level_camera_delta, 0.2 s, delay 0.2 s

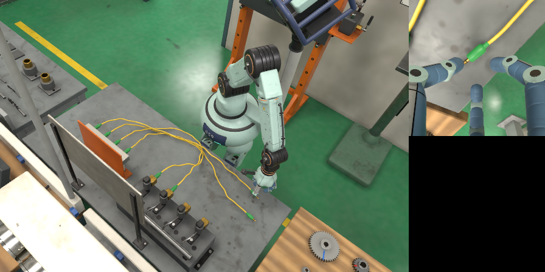R 359 1216 693, 0 100 -1, 59 1 81, 39, tips 0 -27 147, 24 14 147, -24 13 147. Base. Camera 2117, 8 78 62, 100 -10 0

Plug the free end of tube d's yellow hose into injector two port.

R497509504500510500499t500500500i500500500m500500500 B500500500
